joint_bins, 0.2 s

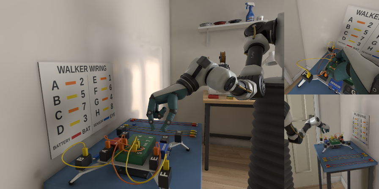R joints 41 -11 67 -32 -57 62, 708 -178 160, 44 20 -88, 67 -72 17, 5, tips 15 33 124, 15 61 125, 6 43 74, -10 40 67, -22 40 59. Torso joints 370. Base. Camera 1012 151 324, -60 -78 -16, -79 61 -4

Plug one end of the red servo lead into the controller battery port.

120 139 156 143 117 89 12 128 128 128 128 128 128 128 128 128 128 128 128 128 128 128 128 128 128 128
